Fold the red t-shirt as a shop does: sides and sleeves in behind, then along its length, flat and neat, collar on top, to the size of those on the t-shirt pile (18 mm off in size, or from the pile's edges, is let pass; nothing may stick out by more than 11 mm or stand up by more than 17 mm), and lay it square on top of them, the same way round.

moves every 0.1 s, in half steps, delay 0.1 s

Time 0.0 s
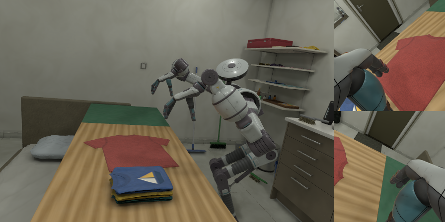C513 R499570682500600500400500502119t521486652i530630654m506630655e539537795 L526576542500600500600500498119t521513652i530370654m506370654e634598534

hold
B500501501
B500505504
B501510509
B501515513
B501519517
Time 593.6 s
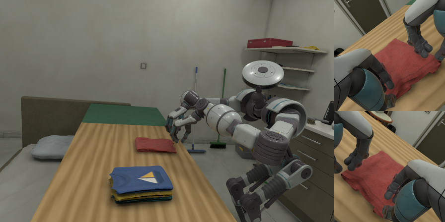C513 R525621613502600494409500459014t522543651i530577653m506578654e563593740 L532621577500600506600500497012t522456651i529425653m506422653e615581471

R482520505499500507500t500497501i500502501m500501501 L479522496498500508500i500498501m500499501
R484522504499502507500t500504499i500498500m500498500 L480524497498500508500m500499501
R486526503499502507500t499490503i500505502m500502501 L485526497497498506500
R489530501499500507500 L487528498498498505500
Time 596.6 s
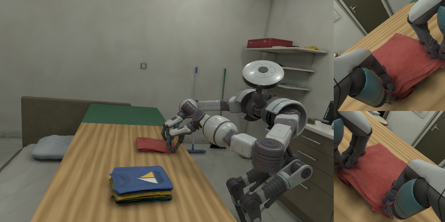C513 R518636613494600493409492460000t521550654i530561654m506562654e566600742 L524636576491600504600509498000t522448653i530431654m506436655e614589473

Rt506534484 Lt504467484i499520491m501511494
hold
L499504498t504470485
Rm501492495
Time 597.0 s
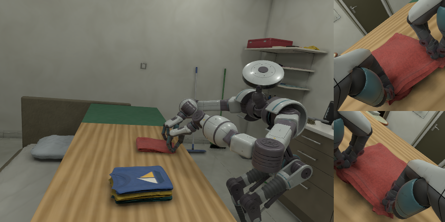C513 R518636613494600493409492460000t519553653i530560654m506561653e566600742 L525636576492600504600508498000t522444652i525432654m506439653e614589473

R497502499
hold
L496504498
hold
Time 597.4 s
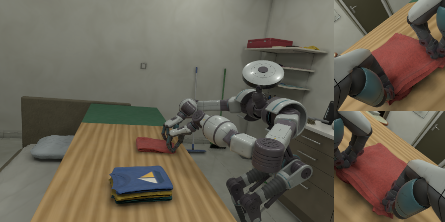C513 R518636613494600493409492460000t519553653i530560654m506560653e566600742 L524636576492600504600508498000t522444652i525432654m506439653e614589473

hold
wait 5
R498496501 L500498500
R498490501 L499490498
R498482501 L499482498
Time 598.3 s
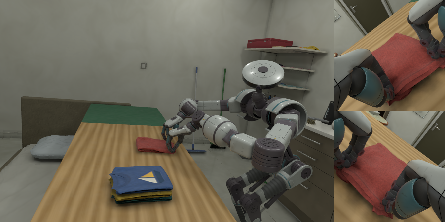C513 R518636613494600493409492460000t519553653i530560654m506560653e566600742 L524636575492600504600508498000t522444652i526432654m506439653e614589473

R499476498 L497476499
R499470498 L498472501
R497470499 L498472501i503522490
R496472500 L497472499
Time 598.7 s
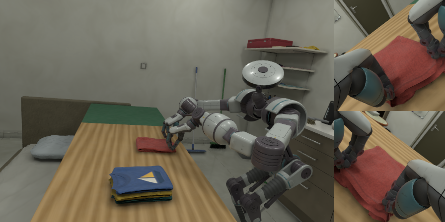C513 R518632613494600493409492460000t519553653i530561654m506560653e565599741 L524631575492600504600508498000t522444652i526432654m506439653e614587473

R495474498 L495474498e496482500
R496478498 L495478498
R496484498t503499501i500502501m500504502 L496484500
R497490499i500504501 L497490499
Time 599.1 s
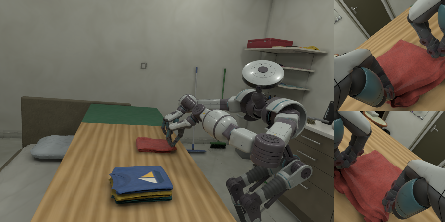C513 R517626613494600493409492460000t519553653i530561654m506560653e564596740 L523626575492600504600508498000t522444652i526432654m506439653e613584473

Ri500503500
L500500500
Ri500502500
hold
Rt502501499
Ri501503500
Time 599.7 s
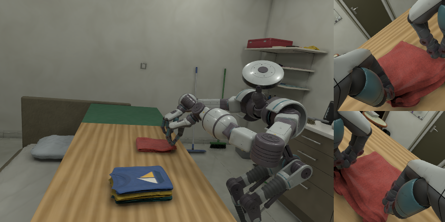C513 R517625613494600493409492460000t519550654i530562655m506564655e564596740 L523625575492600504600508498000t522444652i526432654m506439653e613584473

hold
Rt502502499
Rt502503499i500503500
Ri500503500
Rt502504499i500503500m500499499
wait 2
Ri501503500
Ri501503500
Rt502503499i501504500
Ri500504500
Ri500504500
Ri500504500
Ri501504500
Ri501504500
Ri501504500
Ri501504500
Ri500504500
Ri500504500
Ri501504500
Ri501504500
Ri501504500
Rt501503499i500504500
Ri500504500
Ri501504500
Ri501504500
Ri501504500
Ri500504500
Ri500504500
Ri501504500
Ri501504500
Ri501505500
hold
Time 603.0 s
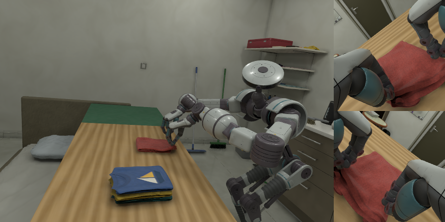C513 R517625613494600493409492460000t518549653i531561654m506563654e564596740 L523625575492600504600508498000t522444652i526432654m506439653e613584473

Ri500503499
Ri500501500
R497500499t501509497i499495499m501497499 L497500499
R496500500t503521492i498486495m501493497 L495500498 B498500500
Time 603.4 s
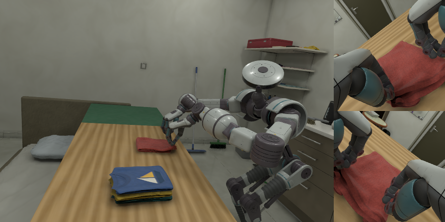C513 R517625613494600493409492460000t519550652i532565654m506564654e564596740 L523625575492600504600508498000t522444652i526432654m506439653e613584473

R493500499t503523490i498485493m501492496 L493500499 B496500500
R490500499t502514494i499492496m500495497 L493500499 B494500500
R489498497t501506498i499497499m500498499e495492496 L490498499 B493500500
R485500497t500498500i500502501m499500500 L485500497 B492500500
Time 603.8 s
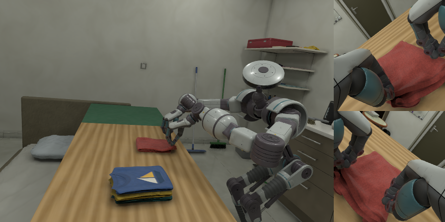C513 R516625613494600493409492460000t519554651i532562653m506563654e565596740 L523625575492600504600508498000t522444652i526432654m506439653e614584474

R482500496m500501500 L479500496 B491500500
R479502496t500499500i500501500 L479500496 B490500500
R477500497 L479500496 B489500500
R475498496m500499500 L476500495 B488500500
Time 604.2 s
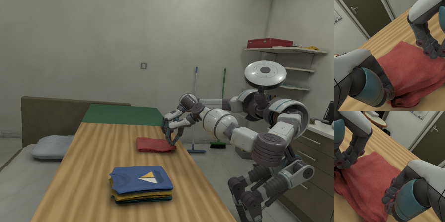C513 R516625613494600493409492460000t519551651i532564654m506564654e567595739 L522625575492600504600508498000t522444652i526432654m506439653e616584475

R474498494t500501500 L474500494e491494508 B486500500
R471500493i500499500 L471500493 B485500500
R472500495 L469498494 B485500500
R469500494t499501500i499499500 L469500494 B484500500
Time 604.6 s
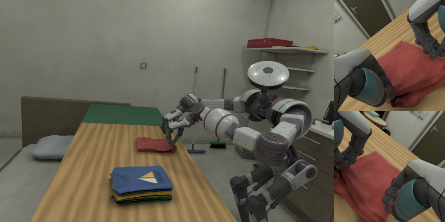C513 R516625613494600493409492460000t519551652i532565654m506564654e571595738 L522625575493600504600508498000t522444652i526432654m506439653e620584478

R467500494 L467500494 B483500501
R465500495 L466500492 B483500501
R467498494i500498500 L467498494 B483500500
R466500492i500498499e490494487 L465500495e487496510 B482500500
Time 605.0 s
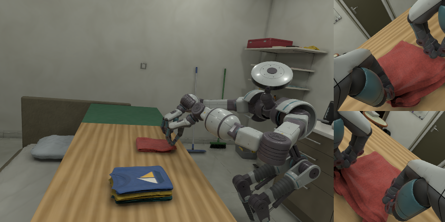C513 R516625613495600493409492460000t518551652i531565655m506564654e576596737 L522625575493600504600508499000t522444652i526432654m506439653e624584481

R464502493 L465502495e487494510 B482500500
R467498494t500502500 L466500492 B482500500
R467498494 L466498492 B482500500
R467500494 L467498494 B482500500
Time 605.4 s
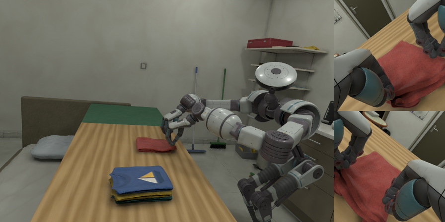C513 R516625613494600493409492460000t518551652i531564654m506564654e581595735 L522625575493600504600507498000t522444652i526432654m506439653e628583484

R467502494 L467500494 B483500500
R468500495 L467500494 B484500500
R469500494 L469500494 B484500500
R471500493 L469500494 B485500500
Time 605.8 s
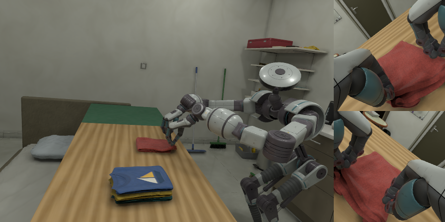C513 R516625613495600493409492460000t518552652i531564654m506564654e587595733 L523625575493600504600507499000t522444652i526432654m506439653e632584488

R471500493 L472500495e488494511 B485500500
R472500495i499498500 L475500496 B486500500
R475500496 L475500493 B487500500
R479500496 L476500495 B489500500
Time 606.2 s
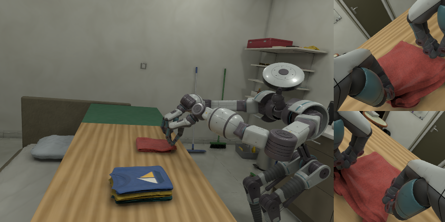C513 R516625613495600493409492460000t518552652i531565655m506564654e591595731 L523625575493600504600507498000t522444652i526432654m506439653e636583492

R479500496 L479500496 B490500501
R482502496i500498499 L483500498 B491500500
R485500497 L485500497 B492500500
R489498497e495492496 L487500498 B494500500
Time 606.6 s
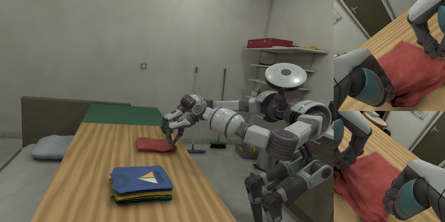C513 R517625613495600493409492460000t518552652i530564655m506564654e594595729 L523625574493600504600508499000t522444652i526432654m506439653e639583494

R490500499 L490500499 B495500500
R493502499 L494502497
L496500498 B498500500
R499500498
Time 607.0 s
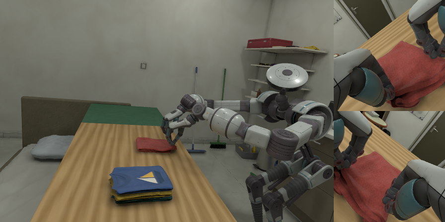C513 R517625613494600493409492460000t518552652i531564655m506564654e596594729 L523625575492600504600508499000t522444652i526432654m506439653e640584496

hold
L500500500
hold
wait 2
R503502501501500497500t500501500i499499500m501500500 L502504499
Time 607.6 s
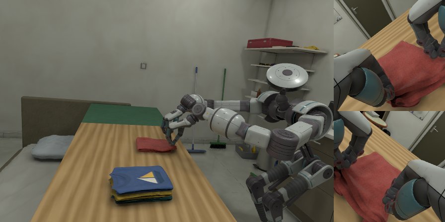C513 R517625613494600493409492460000t518552652i531564655m506564654e596594729 L523625575492600504600508499000t522444652i526432654m506439653e640584496

R505502502t499492501i500507501m500508501 L502508499
R507504501502500495500t499480501i501521502m500521502 L502514499
R507506501502500495500t500476501i500521500m500516500 L503516498501500497500
R507506501501500493500t501483500i499516499m500514499 L504518500
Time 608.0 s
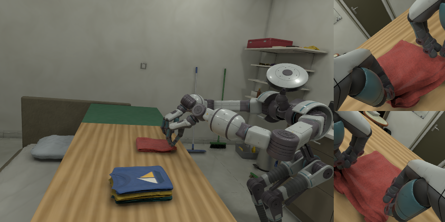C513 R518626613496600494409494460009t518543653i531573656m506574656e596594729 L523626574492600504600508499000t522444652i526432654m506439653e640585496

R510506501502500492500t502492500m500507499 L504520500501500497500
R513506502502500492500 L504520500
R513506502502500492500t502500500 L505520497501500497500
R510506501501502493500 L505518497
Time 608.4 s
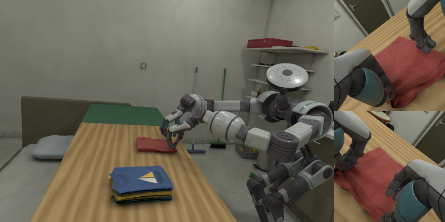C513 R520627613501600495408499460041t519527654i530588655m506588655e595594728 L524630574494600504600506499000t522444652i526432654m506439653e641586496

R508506502501502493500 L503516498
R507506501501500493500 L503514501
R505504502502500495500t501500500 L503512501499500498500
R503502501
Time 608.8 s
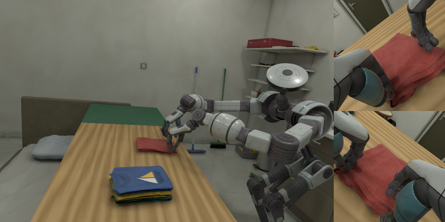C513 R522628614507600496408504460040t520527653i530589655m506588655e595594728 L525634574495600505600505499000t522444652i526432654m506439653e641588495

hold
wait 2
R500504500 L502498499502500499500t504473487i503520491m501506496
R500506500 L503496501501500497500t502493495i503507496m500494499
R500508500 L505494502500500496500t500519501i504488500m500482501
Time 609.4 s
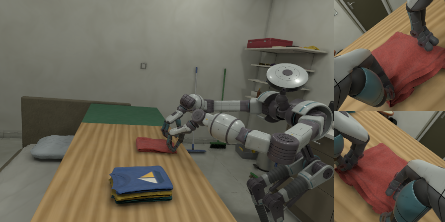C513 R523628614508600496408505461040t521527653i530589655m506588655e595594728 L525634574496600505600504499000t522444652i526432654m506439653e641588495

R500508500 L506494503502500495500t500527502i503481501m500477502
R500510500501500497500 L506494503502500495500t500526503m500479502
R500510500 L506496503502500495500t499513501m500489501
R500512500 L505496504501500493500
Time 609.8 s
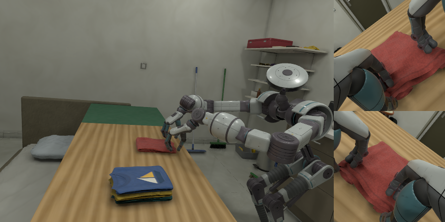C513 R523630614508600496408506461040t521527653i530589655m506588655e595595728 L527633575499600505600501499032t522468654i530414655m506416654e641588496

R498512501 L505498504502500492500e495486503
R498512501 L505500504501500493500
R500510500 L504504502502500495500
R502512499 L504508502502500495500
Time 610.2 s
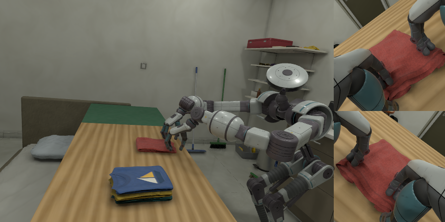C513 R522633614509600496408507461040t521527653i530589655m506588655e595596727 L528633575504600506600496499040t521472654i530412655m505412655e640585496

R499510498 L503510501
R500510500499500498500 L501510502501500497500
R500506500 L501510502
R500504500 L501506502499500498500
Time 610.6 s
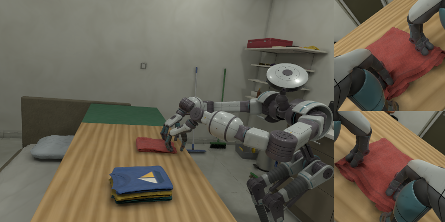C513 R522635614509600496408507461040t521527653i530589655m506588655e596597727 L529635576507600507600493499040t521472654i530412655m505412655e639586497

Ri500499500
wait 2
Rm500501500
Lm501500500
Li499500499
Ri501500499
hold
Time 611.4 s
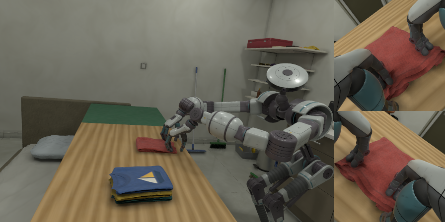C513 R523635614509599496408507461040t521527653i530588655m506588654e596597727 L529635576507600507600493499040t521472654i530412654m506412654e639586497

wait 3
R500502500 Li501500501m499500500
R503504501i499500501 L503504501
R505504502 L505504502
R511504503 L511504503
R518504504e504494511 L518506504
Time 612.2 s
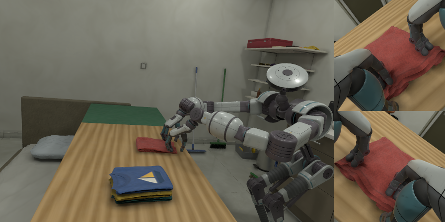C513 R523635614509599496408507461041t521527653i530589655m506589655e596597728 L529635576507600507600493499040t521472654i530411655m505412654e639586497

R523502503 L525506504i500501500
R528502505501500502500m500499500 L531504506500500500500
R531504506 L531504506
R529504507 L531504506500500500500
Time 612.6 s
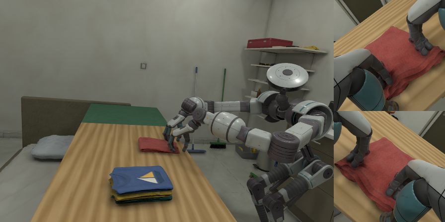C513 R527635615508600496408506461041t521527653i530588655m506589654e597597731 L534635577506600507600494499040t521472654i530412655m505412654e642587495

R528504505 L531504506500500500500m501500500
R528502505500500500500 L531506506500500500500
R531502506 L532506505500500500500
R529504507500500500500i501499499 L532504505500500500500i500501499
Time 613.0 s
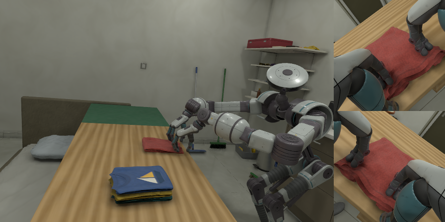C513 R533635616507600496408505461041t521527653i530588655m506588654e599598734 L540635578505600507600495499040t521472654i530412655m506412654e645588492

R531504506499500503500 L532504505500500500500
R531504506 L533506506498500501500e512498489
R531502506e508498518 L533504506499500503500m499500500e513496486
R529502507501500502500e508496518 L531504506
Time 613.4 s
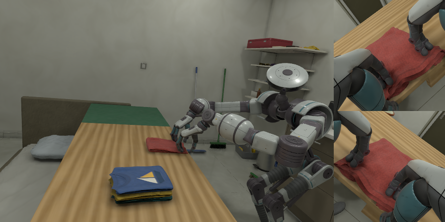C513 R540636617505600495408503461040t521527653i530588654m506588654e601599738 L546635579504600506600496499040t521472654i530413654m506412654e648588489

R528502505499498503500e510498517 L530504504501500502500i499499501m499500501
R525504504499500503500i499500501 L528504505m500500501
R523504503499500503500 L524506505498500501500
R518504504i499500500 L518506504499500503500
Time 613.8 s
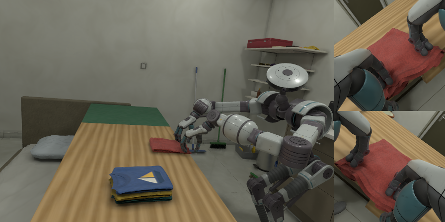C513 R545636618503600495408501460040t521527653i530588654m506588654e603599741 L552635580501600506600499499041t521472654i529411655m505411655e651588487

R514504504499500503500 L515506503499500503500
Li501501500
hold
Ri501500500
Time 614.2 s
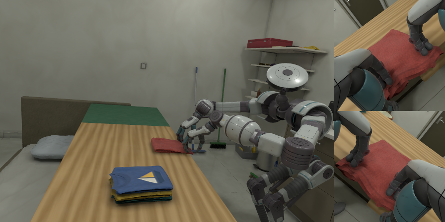C513 R548636619501600494408498461040t521527653i529588654m506588654e604599743 L555636581499600505600501499041t521472654i529411655m506411655e652589486

Lm500501500
Li500500499
hold
hold
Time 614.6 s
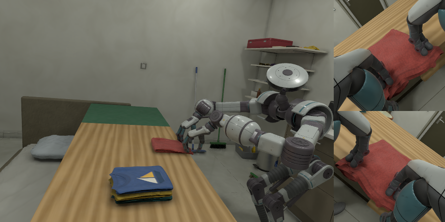C513 R548636619501600494408499461040t521527653i530588654m506588654e604599743 L555636581499600505600501499040t521472654i530412655m506411655e652589486

Lm501501499
hold
Ri500500501
Li500500501
hold
Lm499500501
hold
Rm500501500
Ri499501499
R500500500t500498500i499503499m500503500 L502502499500500500500t500502500i500498500m500498501
R503498501499500503500t500495500i500507499m500507500 L504498500499500503500t500506500i500494500m500493501
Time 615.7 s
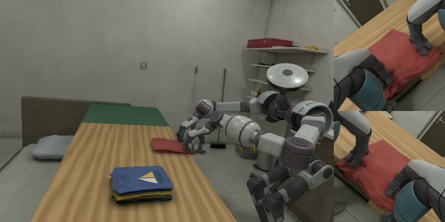C513 R548636619501600494408499461040t521527653i530588655m506588654e604599743 L555636581499600505600501499040t521472654i530412655m506412654e652589486

R505496502499500507500t500495500i500508500m500508500 L506496499498500505500i500493500m500492501
R506496503499500510500i500505500m500506500 L506496499499500510500i500493500m500493500
R508498502498500513500i500501500m500501500 L506498499496500514500i500497500
R506502503496500518500i500499500m500498500 L507502501496500518500i500501500m500500499
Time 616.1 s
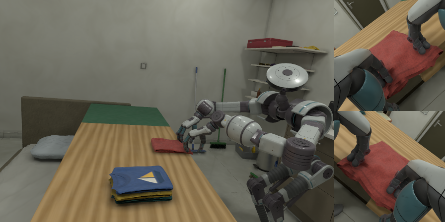C513 R549635619497600494408495460053t521523653i529596654m506596654e605600744 L555635581495600505600505499052t521478654i530405655m506405655e654589485

R505506502495500524500 L508508502497500523500m500502500
R505510502495500528500 L508512502495500528500m500502500
R507514501494500531500e522524522 L507512501493500532500e524524489
R508514502492500534500e526526522 L507514501494500533500e525530491
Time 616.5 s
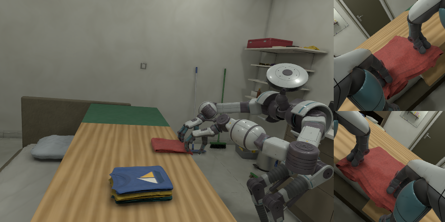C513 R549636619481598491410479461052t521522653i529595654m506594654e608603748 L556636581479598501598521498052t521478654i530406655m506405655e657593483

R505514502493500536500 L508514502493500536500e526536492
R505514502493500536500 L506516503493500536500e525542495
R503514501495500535500 L503516501495500535500e524544498
R503516501494500533500 L502516499495500532500e524544498
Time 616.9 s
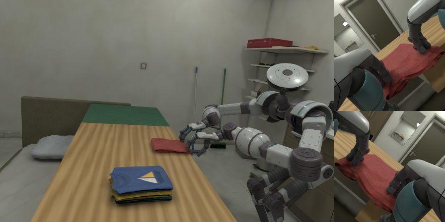C513 R550638619458590486418456463052t521522653i529595654m506594654e614609752 L557638581456590496590544497052t521478654i530406655m506406655e662600481

R502516499494500533500 L503516501494500533500e522546502
R502516499494500533500 L503514501494500533500e519546505
R500516500494500533500 L501516502494500533500e520546507
R500516500493500532500 L500516500494500533500e518544508
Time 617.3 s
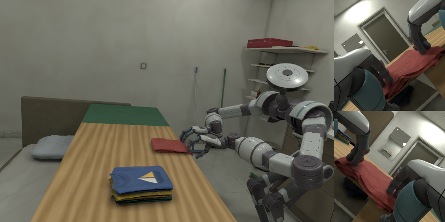C513 R549641619438577482431437465052t521522653i529595654m506594654e619618754 L556640581437577493577563494052t521478654i530406655m506406655e667608481

R498514501493500529500 L500514500494500531500
R500514500496500525500 L500514500496500525500
R499512498497500520500 L498512501497500520500
R500510500497500515500 L500510500496500514500
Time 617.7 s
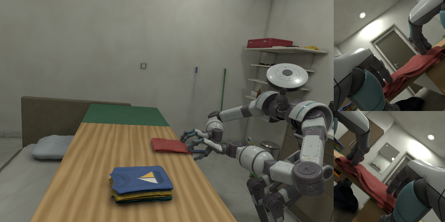C513 R549642619424562479445423468052t521522653i529595654m506594654e624625754 L556642581422562490563577491052t521478654i530406655m506406655e670616482

R498506501499500510500 L500506500498500508500
L500502500
hold
R500502500
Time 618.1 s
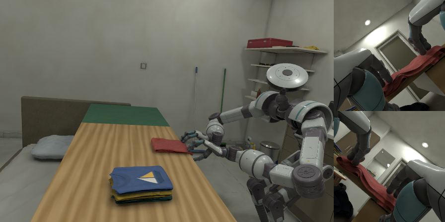C513 R549644619420556479451418469052t521522653i529595654m506594654e626628754 L556643581418556489557581490052t521478654i530406655m506406655e671619483

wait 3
L499500498
hold
L499500498
hold
hold
R497502499497500506500t500503500i500498500m500497500 L497504499499498507500t501496500i500504500m500504500
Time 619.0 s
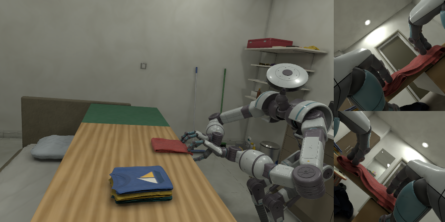C513 R549644619420556479451418469052t521522653i529595654m506594654e626628754 L556643581418556489557581490052t521478654i530406655m506406655e672619483

R495504496496500514500t500505500i500496500m500495500 L496506500498498513500t501494500i500506500m500506500
R495506496497500515500 L494506501497500515500i500506500e499514507
R495504496498500513500t500505499i500496500m500496500 L494502501497500515500t500495500i500506500m500506500
R496502498498500513500t500504499i501496500m500496500 L496502500496500514500t500495500i500507500m500506500
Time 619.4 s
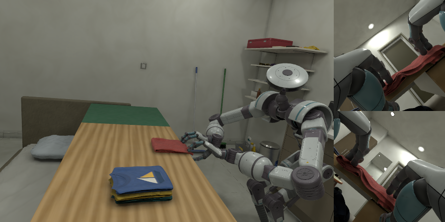C513 R548644619416550478457415470044t521526653i529591654m506590654e627631753 L555644581414550488552585489043t522473654i530410655m506411655e672622484

R496500498498500513500t500504500m500496500e502508495 L496502500498500513500t500495500i500507500m500506500
R499498498497500511500i500496500m500496500 L498500501499500510500t500495500i500508500m500506500
R501498497498500508500t500503500i500496500m500496500 L499500503499500507500t500495499i500508499m500506499
R502496499499500503500t500504500i500496500m500496500 L501498502t500495500i500503499m500506500
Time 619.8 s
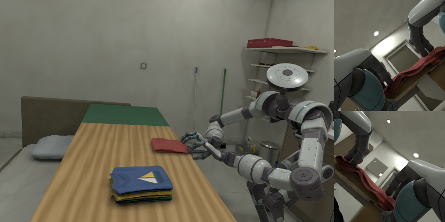C513 R547643618412542477464411472035t521531653i530587654m506585654e628633752 L554643581410542488544589488031t522468654i530415656m506418655e672624485

R502494499i500496500m500495500 L501496502499500498500t499495500m500506500
R502492499502500495500t500503500i500496500m500495500 L501492502500500496500t499496500m500506500
R502492499502500495500t500503500i500496500m500495500 L501490502501500493500t500495500m500507500
R502488499502500492500t500504500i500496500m500495500 L501490502502500492500t500495500m500507499
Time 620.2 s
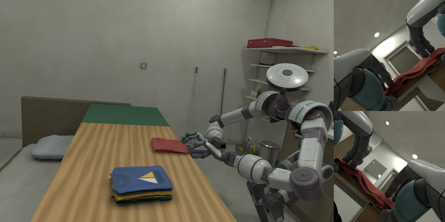C513 R547642618412542477465411472026t522534653i530582654m506579654e628633752 L554642581410542487544589487020t521462654i530418655m506424655e672624485

R502490499502500492500t500504500i500496500m500495500 L501490502502500492500t500495500m500507499
R499488498501500490500t500504500i500496500m500495500 L501490502501500490500t500495500m500507499
R499490498501500490500t500504500i500496500m500495500 L498490501501500490500t500495500m500506500
R499488498501500490500t500504500i500496500m500495500 L498488501501500490500t500495500m500506500e491480496
